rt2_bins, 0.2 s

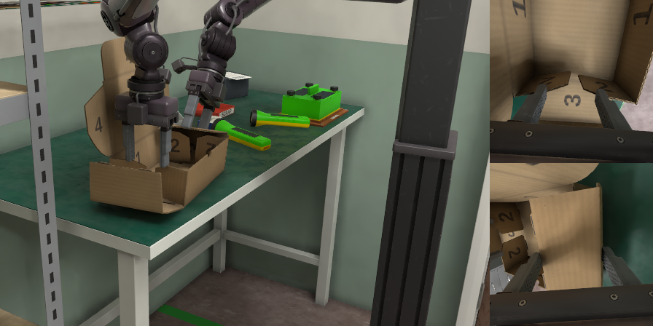R 384 31 93, 3 53 -85, 3 -85 -53, 79. L 385 237 89, 1 0 -100, -100 -2 -1, 64. Base. Camera -151 1157 458, 32 -89 -33, -93 -36 4

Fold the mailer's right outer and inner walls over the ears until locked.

0 129 130 124 101 122 125 93 128 128 128 128 128 128 103 128 128 128
